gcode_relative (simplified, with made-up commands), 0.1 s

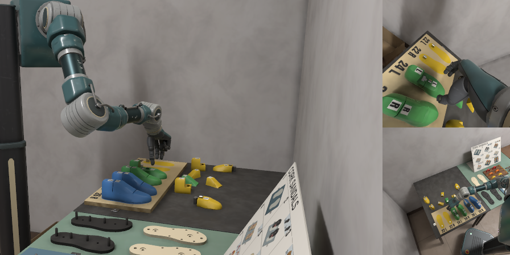R 395 -152 86, 3 -4 -100, 73 69 -1, 63, tips 14 8 124, 24 85 125, 6 86 125, -10 41 61, -22 41 54. Base. Camera -245 -1389 511, 53 82 -21, 85 -53 4

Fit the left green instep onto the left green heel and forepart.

G91 G1 X15.6 Y-15.2 Z0.9 A0.4 B0.2 C-0.8 S62.7
